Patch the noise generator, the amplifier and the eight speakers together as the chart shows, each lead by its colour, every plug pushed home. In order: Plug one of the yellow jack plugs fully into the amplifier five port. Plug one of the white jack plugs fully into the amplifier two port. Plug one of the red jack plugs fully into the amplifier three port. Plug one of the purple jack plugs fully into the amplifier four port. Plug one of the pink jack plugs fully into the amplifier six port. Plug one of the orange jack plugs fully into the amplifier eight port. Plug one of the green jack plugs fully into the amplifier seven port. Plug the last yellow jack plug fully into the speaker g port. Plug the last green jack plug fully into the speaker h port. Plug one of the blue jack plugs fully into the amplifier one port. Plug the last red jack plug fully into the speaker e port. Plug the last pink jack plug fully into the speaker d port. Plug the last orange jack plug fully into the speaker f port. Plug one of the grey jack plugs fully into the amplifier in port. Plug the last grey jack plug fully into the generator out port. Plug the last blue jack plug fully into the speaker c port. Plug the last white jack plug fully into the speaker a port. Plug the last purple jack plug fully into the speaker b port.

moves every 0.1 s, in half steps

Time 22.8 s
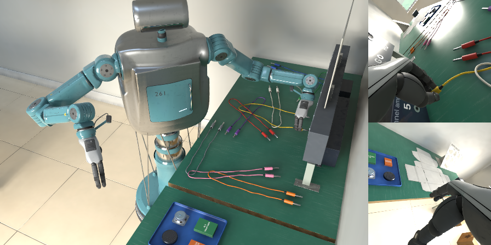C538 R416720462500600500528500404096t515488623i521606624m504606625e352696524 L626766570503600493544505590008t515466625i521444626m505444625e576718625

hold
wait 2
L506502496500504500500
L509504493
L512502492500504500500
L512500492
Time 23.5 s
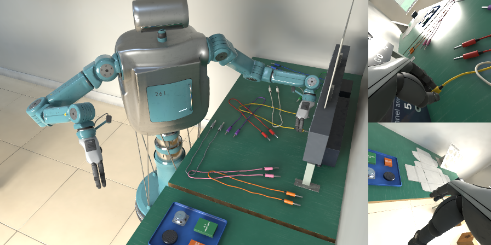C538 R416720462500600500528500404096t515488623i521606624m504606625e352696524 L627767569502600493546505589008t515466625i521444626m505444625e578717624

L513500494i499514494m500505498
L513500494
hold
hold
hold
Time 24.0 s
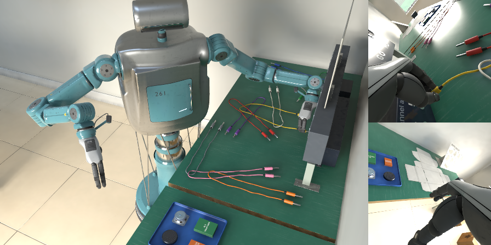C538 R416720462500600500528500404096t515488623i521606624m504606625e352696524 L630767568502600493546505589008t515467625i520444625m505444625e580717622

L503500499499500497500
L505500498
hold
hold
hold
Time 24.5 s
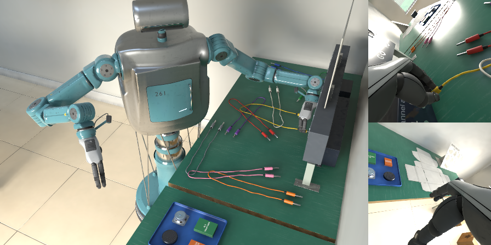C538 R416720462500600500528500404096t515488623i521606624m504606625e352696524 L630767568504600493546505589008t515467625i520444625m505444625e580717621

L503500497499500497500t503478492i500516494m500506498
L508500496498500495500t503478491i500516493
L508500495496500494500m500506497
L508500495496500494500
hold
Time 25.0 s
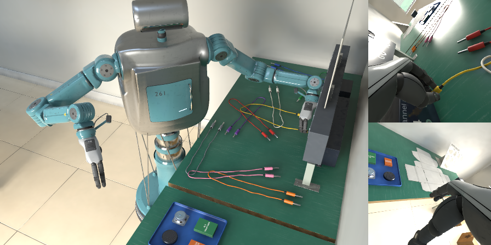C538 R416720462500600500528500404096t515488623i521606624m504606625e352696524 L631767567507599491546505589007t516466624i521444625m504445625e580717621

hold
L507498498
hold
Lt500478492m500505498
hold
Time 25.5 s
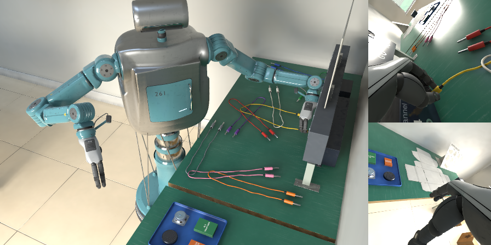C538 R416720462500600500528500404096t515488623i521606624m504606625e352696524 L632767567507599491546505588007t516466624i522444625m504444625e580717621

L504500495508498495500
L503500491520498486500
L504500489530500481500
L502502490535500481500
L501500492526500486500
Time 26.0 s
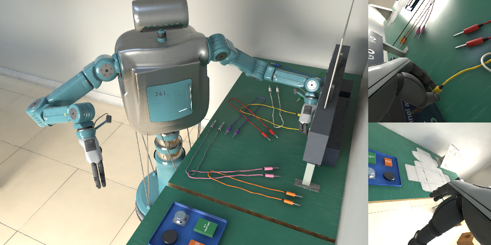C538 R416720462500600500528500404096t515488623i521606624m504606625e352696524 L632767566519597512545480587007t516467624i521445625m504445625e581715622

L501500496
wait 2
Lt500479492
Lt500490497i499507497m500502499
L500500500t501500500i500499500m500499500
Lt500501500
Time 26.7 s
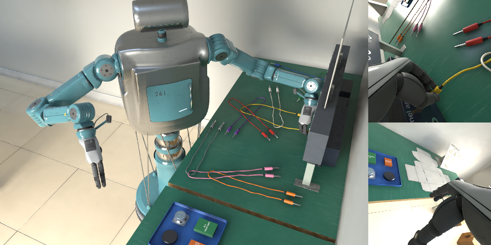C538 R416720462500600500528500404096t515488623i521606624m504606625e352696524 L632767566520597514545478587010t516468625i521443626m504443625e582714622

Lt500501500i500499500m500498500
L494502504495502496500t500502500i500498500m500498500
L488502508487504489500t500503500i500497500m500497500
L482504513480504484500t500503500i500494500m500495500
L480504514475502482500t500501500
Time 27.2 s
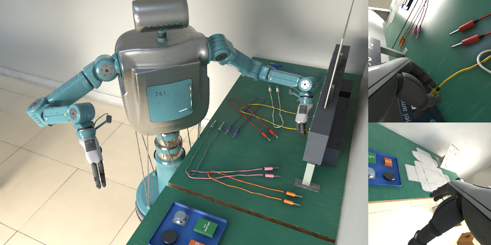C538 R416720462500600500528500404096t515488623i521606624m504606625e352696524 L630768568529596504545483588018t516472625i521438626m504439625e576717627

L478504513473502481500t499499500i500497500m500497500
L477504515473502479500
L477504515473502479500m500499500
L480504514473500479500
L482504513478498483500
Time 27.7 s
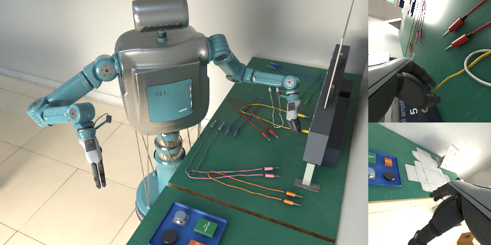C538 R416720462500600500528500404096t515488623i521606624m504606625e352696524 L625768570545587481544497590019t515470625i521437626m504437625e557725635

L486504510483500487500
L492502505490500492500
hold
hold
hold
Lt500493500i500506500m500505500
